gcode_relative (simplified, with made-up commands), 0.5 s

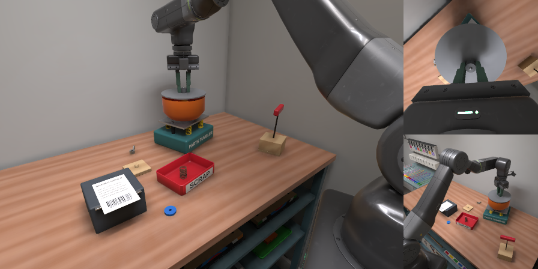R 690 -287 218, 0 0 -100, -72 -70 0, 23. Base. Camera 183 348 402, 50 -76 -42, -83 -56 0

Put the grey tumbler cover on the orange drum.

G91 G1 X0.4 Y0.3 Z-8.4 A-0.1 B-0.2 C0.0 S0.3
